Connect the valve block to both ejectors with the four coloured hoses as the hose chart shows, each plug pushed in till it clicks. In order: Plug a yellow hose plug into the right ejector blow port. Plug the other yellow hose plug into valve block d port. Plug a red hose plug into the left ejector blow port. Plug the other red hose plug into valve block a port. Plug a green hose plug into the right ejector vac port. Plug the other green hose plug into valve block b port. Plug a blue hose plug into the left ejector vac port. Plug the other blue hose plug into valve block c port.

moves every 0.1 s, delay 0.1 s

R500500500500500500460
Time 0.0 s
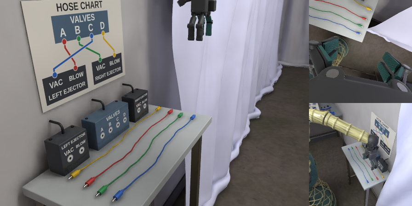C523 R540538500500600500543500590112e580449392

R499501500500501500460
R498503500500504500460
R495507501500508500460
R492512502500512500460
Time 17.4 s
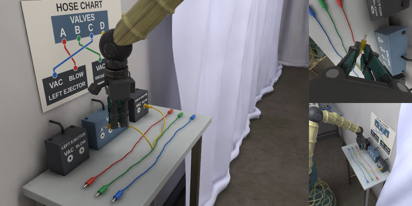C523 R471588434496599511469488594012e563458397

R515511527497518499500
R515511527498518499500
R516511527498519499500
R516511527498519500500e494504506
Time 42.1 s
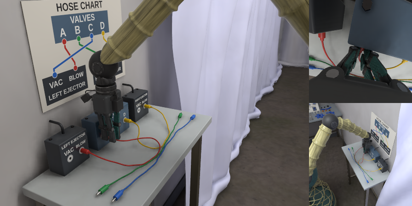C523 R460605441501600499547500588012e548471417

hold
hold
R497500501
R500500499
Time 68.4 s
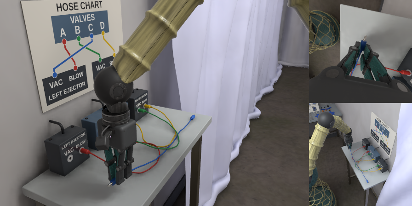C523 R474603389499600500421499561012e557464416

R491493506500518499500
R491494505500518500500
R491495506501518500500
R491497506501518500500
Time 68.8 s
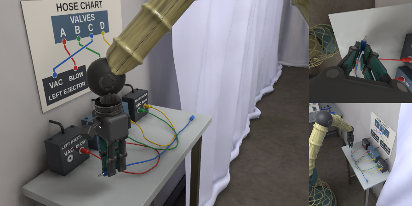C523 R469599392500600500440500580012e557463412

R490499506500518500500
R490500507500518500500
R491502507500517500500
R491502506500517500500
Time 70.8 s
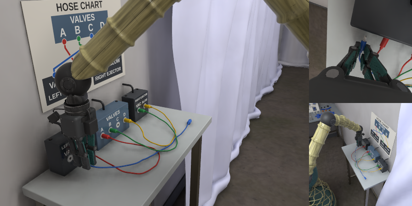C523 R447605406500600500547500588012e542474403

hold
hold
R497500501500500499500
R494500502499500498500
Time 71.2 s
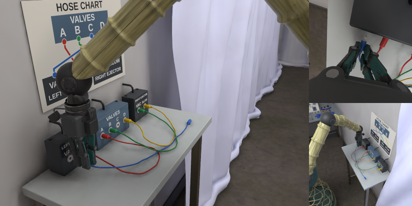C523 R447605406500600500547500588012e542475403

R494500502
R494500503
R495499503
R495500503
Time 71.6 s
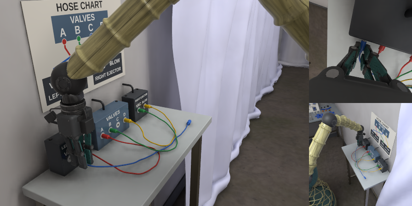C523 R444605407502600499547500588012e540477404

R493500504
R491500504
R490500504
R490500504
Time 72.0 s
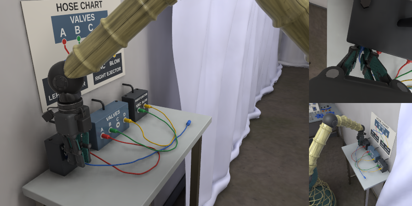C523 R443604408503600499547500588012e538478405

hold
R492500504
hold
R494500502
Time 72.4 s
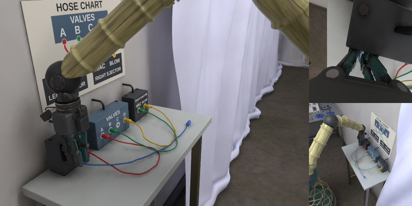C523 R442604409503600499547500588012e538479406

R495500502
R497500500
R500500499
hold
R500500499
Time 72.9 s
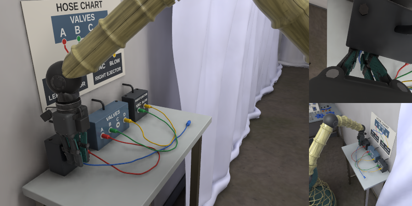C523 R442605409502600499547500588012e538478405

hold
hold
R500500499500500500514
hold
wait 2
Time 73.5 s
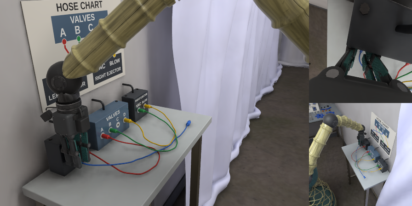C523 R442605408502600499547500588026e538478405

R503497499
R506492496
R514486498500504500500
R525482505500509500500
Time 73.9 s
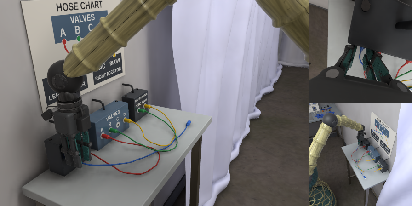C523 R444602408502600499548500588026e542475404

R533483516500513500506
R537489526500516500500
R538494532500518500500
R538496534500519499500
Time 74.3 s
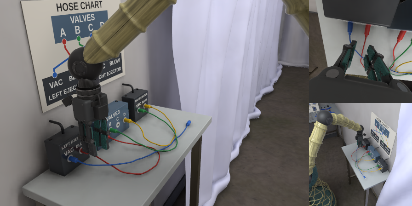C523 R458597416500600499566500575032e553465404

R540495534500519499500
R539496533500519499500
R538497534501519499500
R537499533501519499500
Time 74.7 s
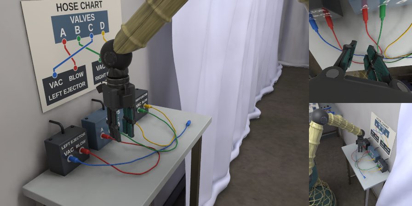C523 R476595432500600499585501553032e563459406

R538500533501519500500
R538501533500518500500
R537503533500518499500
R537505533501519499500
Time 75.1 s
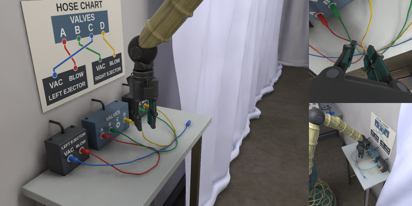C523 R492595447499600499596501526032e570455409

R537505533501519499500
R538506532501519499500
R538508533501519499500
R536508533501519499500
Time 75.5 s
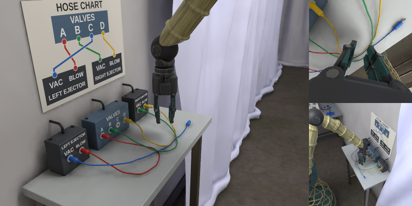C523 R509598461500600499600500497032e574453412

R535508531501518499500
R533507529501517500500
R527506523501513500500
R517504515500508499500
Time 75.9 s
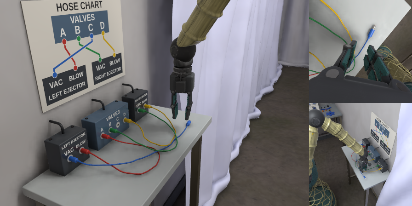C523 R522601474499600500596501473032e575453416

R509502507500505499500
hold
hold
hold
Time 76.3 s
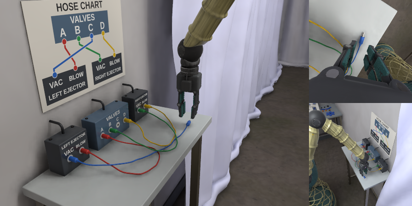C523 R527602478500600500593500464032e576453417

hold
R499507501501500500500
R499514501
R499520501
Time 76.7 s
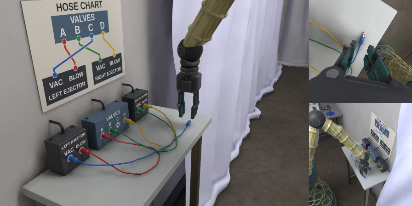C523 R527604478500600500593500464032e573455419

R499522501
R500519500
R500514499
R501507499
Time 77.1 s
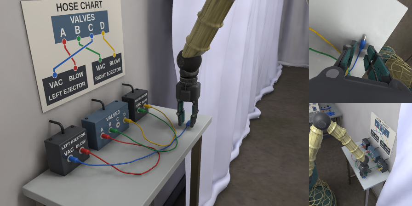C523 R527612479500600500593500464032e570458423

hold
hold
R500500500500500500468
hold
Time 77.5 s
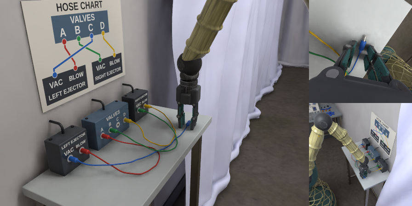C523 R527614478500600500593500464032e569458424

hold
hold
hold
hold
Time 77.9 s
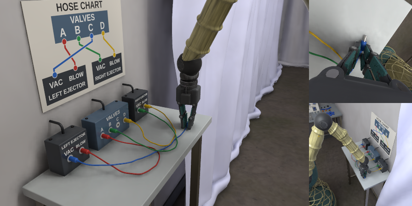C523 R527614479500600500593500464012e569458424

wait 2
R500493499500499500500
R499485499500497500500
R497475499500494500500
R495468497500491500500e520487488
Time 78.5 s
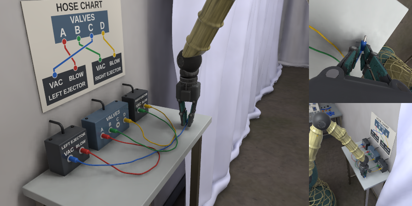C523 R527608478500600500595500469012e572456421

R488470494500487500500e519488490
R482477490500483500500
R478482488500482500500
R478485488500482500500
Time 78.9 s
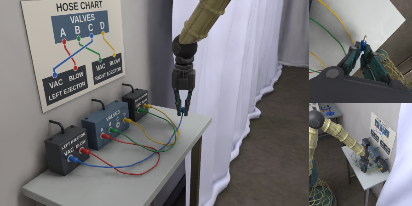C523 R520597475500600501600500492012e579452418

R478488488500482500500
R478492488499482500500
R477497488499481501500
R477501488500482501500
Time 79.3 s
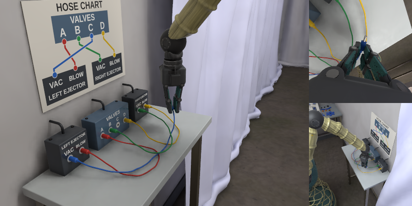C523 R510593469500600500598500521012e579452419

R478504488500482500500
R477505487500482500500
R477507487500482501500
R477507488500482501500
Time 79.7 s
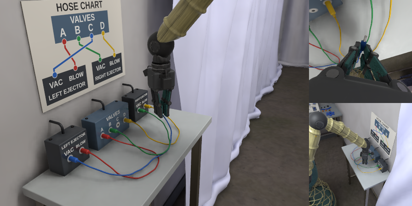C523 R500596464500600501588500547012e575455423

R477506487500482501500
R477507487499482501500
R477507488500482500500
R477507488500482500500
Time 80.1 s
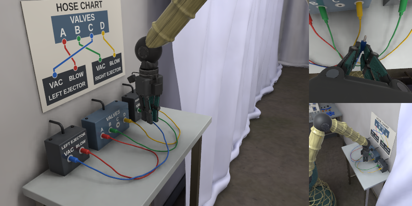C523 R489599458500600500572500570012e570459427

R477507490500484501500
R479507494500485501500
R481508500500488501500
R483508504500491500500
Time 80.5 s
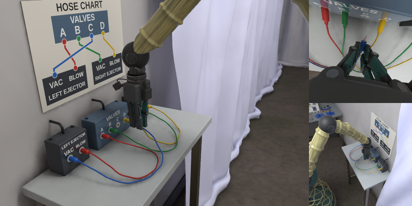C523 R481602455499600500556500583012e566462430

R486507505500493500500
R489506505500495501500
R494503503500497501500
hold
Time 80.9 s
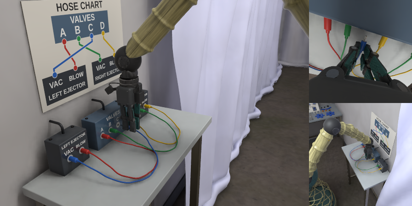C523 R475605458499600500547501588012e561467435

hold
hold
R498500501
R495500502500500499500
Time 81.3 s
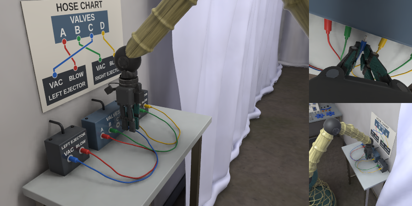C523 R475605458499600500547501588012e561467435

R494500503
R495500502
R495499503
R495499503
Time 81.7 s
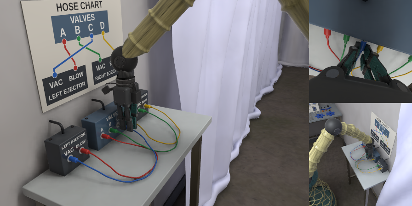C523 R472605459500600500547500588012e559468436

R493500503
R491500504
R490500505
R490500505
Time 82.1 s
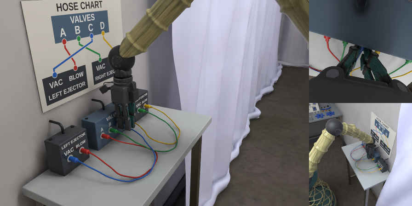C523 R470605460501600499547500588012e558470437

hold
hold
R497500501
R500500499
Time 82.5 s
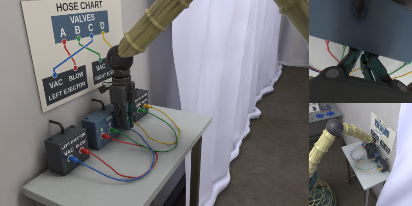C523 R470605461501600500547500588012e557470437

R501500499
hold
R500500499500500500500
hold
R500500499500500500518
hold
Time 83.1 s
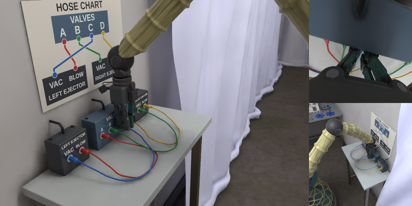C523 R470605460500600500547500588012e558470436

hold
hold
R501499499
R503496498
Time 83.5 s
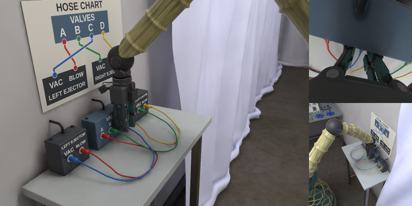C523 R470605460500600500547500588030e558470436

R506491496
R512484493
R518478490
R524471486e530478492
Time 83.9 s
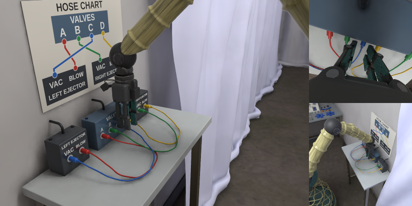C523 R473601459500600500547500588030e561466435

R527468484500500500530
R529466484
R529467484
R525470485
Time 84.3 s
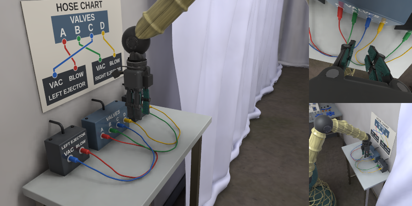C523 R486586452499600500547500588058e580454428

R521475488499500499500
R515483492
R508489495
R504496497
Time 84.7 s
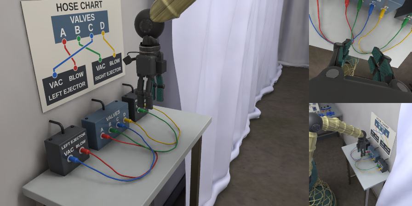C523 R494577447499600500547500588060e589449425

R501499499
hold
hold
hold
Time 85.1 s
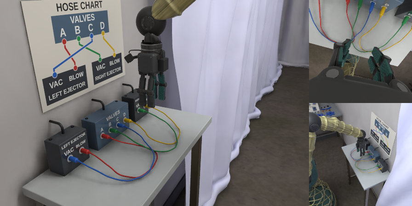C523 R495576447500600500547500588060e590449424

hold
hold
hold
hold
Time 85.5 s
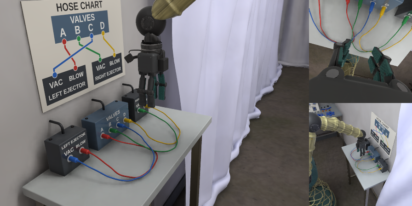C523 R495576447500600500547500588060e590449424

hold
hold
hold
hold
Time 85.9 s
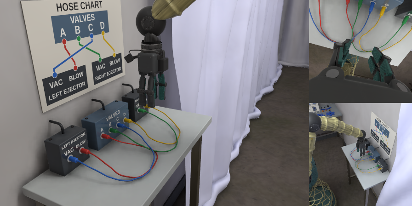C523 R495576447500600500547500588060e590449424

done
